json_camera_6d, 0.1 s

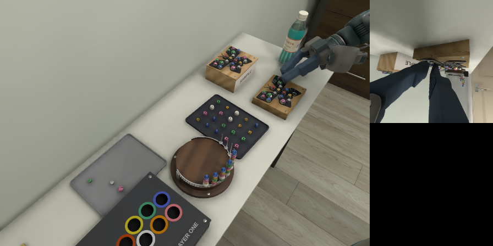R 310 -142 773, -82 53 23, 21 65 -73, 7. Base. Camera 565, 0 -63 -78
{"arm": {"position": [0.310, -0.142, 0.773], "rotation": [0.533, 0.547, 0.646, 0.213, 0.652, -0.728], "gripper": 0.007}, "base": [0.000, 0.000, 0.000]}

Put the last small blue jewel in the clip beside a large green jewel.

{"arm": {"position": [0.311, -0.142, 0.774], "rotation": [0.533, 0.547, 0.646, 0.212, 0.652, -0.728], "gripper": 0.011}, "base": [0.000, 0.000, 0.000]}
